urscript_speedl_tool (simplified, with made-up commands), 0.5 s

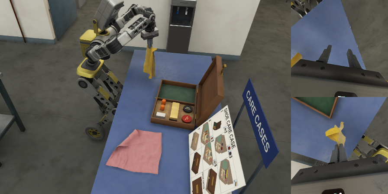R 55 755 1378, 7 100 4, -89 8 -45, 3. L 69 875 1752, 13 98 -14, 73 0 68, 50. Base. Camera 1037, 2 66 75, 100 -3 0

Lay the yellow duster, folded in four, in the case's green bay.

right: speedl(in_tool([0.163, -0.019, -0.039, 0.19, 0.08, 0.59]), a=5)
right: rq_move(255)
left: speedl(in_tool([0.000, 0.000, 0.000, 0.00, 0.00, 0.00]), a=5)
left: rq_move(139)
set_base([0.000, 0.000, 0.000])
